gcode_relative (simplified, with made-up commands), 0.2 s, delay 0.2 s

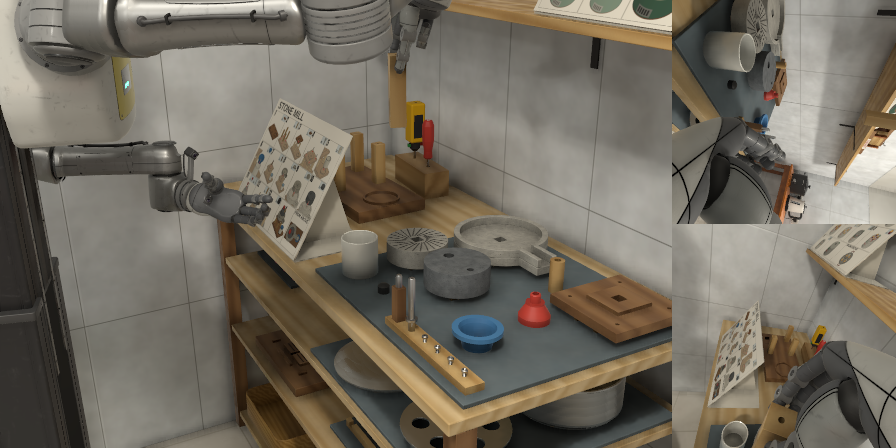R 586 -29 1271, -27 5 -96, 18 98 0, 23, tips 15 29 134, 27 67 136, 7 69 135, -11 46 60. L 295 62 1035, 20 -85 49, -84 11 53, 104, tips 9 10 133, 25 -112 135, 6 -113 135, -11 -113 131. Base. Camera 276 -1344 1520, 13 92 -37, 99 -16 -3

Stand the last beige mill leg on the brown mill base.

T1 G91 G1 X0.4 Y-0.8 Z0.0 A0.0 B0.0 C0.0 S8.0
M100 (base) 4.1 1.2 2.3
